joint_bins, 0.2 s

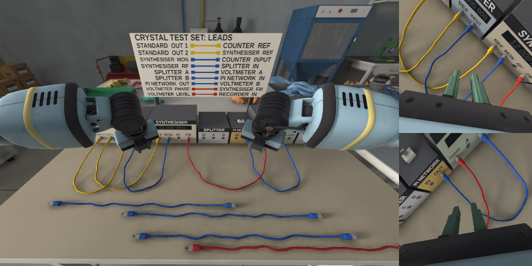R joints 134 38 -101 103 -107 84 -81, 597 -204 102, 40 -17 -90, -52 -85 -7, 24. L joints 136 37 -103 103 74 -81 98, 600 200 101, 40 16 -90, 50 -86 7, 24. Torso joints 329. Base. Head 0 37. Camera 226 0 444, 80 0 -60, 0 -100 0

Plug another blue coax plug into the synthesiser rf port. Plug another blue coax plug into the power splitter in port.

130 115 126 134 133 145 172 55 130 144 126 145 126 115 155 55 127 128 128 128 128 128
